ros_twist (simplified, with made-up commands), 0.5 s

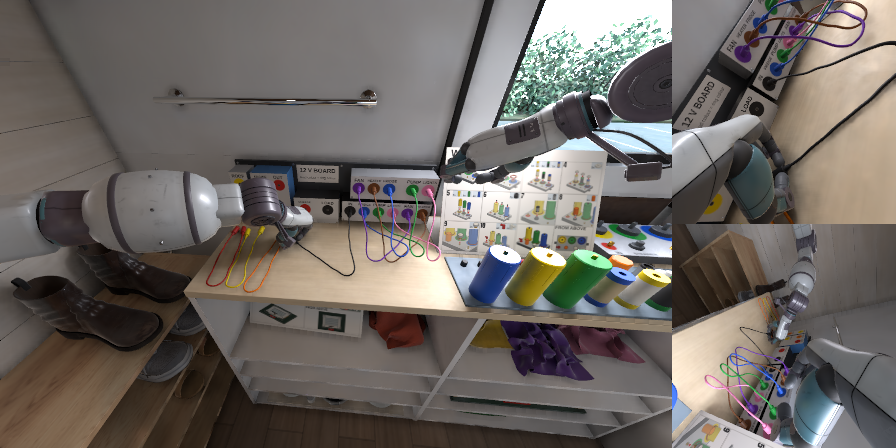R 707 -280 253, 64 -6 -77, 9 100 -1, 14, tips 24 34 133, 26 82 136, 9 54 93. L 805 133 1, 22 27 -94, -79 62 -1, 1, tips 24 -43 132, 27 -73 133, 9 -55 79. Base. Head 0 35. Camera 262 -1 454, 81 0 -58, 0 -100 0

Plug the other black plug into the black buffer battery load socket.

right_twist: {linear: {x: 0.000, y: 0.000, z: 0.000}, angular: {x: 0.00, y: 0.00, z: 0.00}}
right_gripper: {position: 0.014}
right_thumb: {thumb_x: 0.000, thumb_y: 0.000, thumb_z: 0.000}
right_index: {index_x: 0.000, index_y: 0.000, index_z: 0.000}
right_middle: {middle_x: 0.000, middle_y: 0.000, middle_z: 0.000}
left_twist: {linear: {x: 0.003, y: 0.004, z: 0.007}, angular: {x: 0.51, y: -0.40, z: 0.00}}
left_gripper: {position: 0.000}
left_thumb: {thumb_x: 0.000, thumb_y: 0.000, thumb_z: 0.000}
left_index: {index_x: 0.000, index_y: 0.000, index_z: 0.000}
left_middle: {middle_x: 0.000, middle_y: 0.000, middle_z: 0.000}
cmd_vel: {linear: {x: 0.000, y: 0.000}, angular: {z: 0.000}}
head: {pan: 0.00, tilt: 0.00}
